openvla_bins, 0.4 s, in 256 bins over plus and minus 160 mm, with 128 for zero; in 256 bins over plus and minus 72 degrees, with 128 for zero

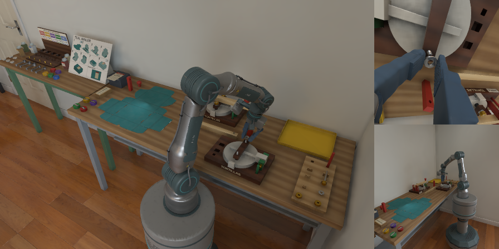R 291 57 1320, -15 70 70, -82 -49 31, 22. Base. Camera 987, -2 -78 -62

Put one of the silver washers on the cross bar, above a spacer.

125 134 125 128 127 128 52 128 128 128
